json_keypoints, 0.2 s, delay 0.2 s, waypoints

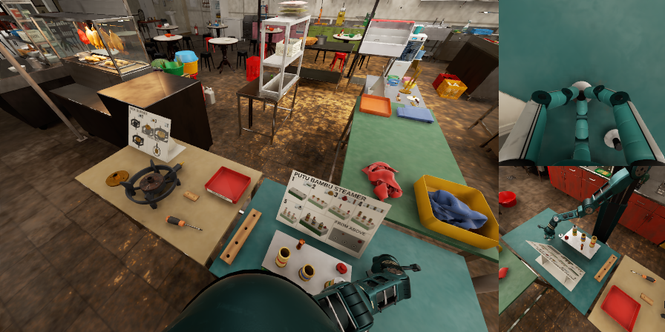R 298 -541 32, 1 -28 -96, -88 45 -13, 11, tips 0 -15 152, 11 7 152, -11 7 151. Base. Camera 110 4 870, 69 4 -72, 6 -100 0
{"arm": {"points": [296.9, -507.5, 147.8, 311.1, -547.5, 34.5, 284.1, -533.6, 30.4], "thumb": [0.0, -14.6, 151.9], "index": [11.3, 6.5, 151.6], "middle": [-11.5, 6.6, 151.2]}, "base": [0.0, 0.0, 0.000]}

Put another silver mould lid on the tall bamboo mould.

{"arm": {"points": [297.8, -506.0, 153.4, 307.4, -543.6, 39.4, 289.7, -534.6, 36.7], "thumb": [0.0, -4.0, 147.0], "index": [-1.7, -0.9, 144.1], "middle": [1.5, -0.8, 143.8]}}
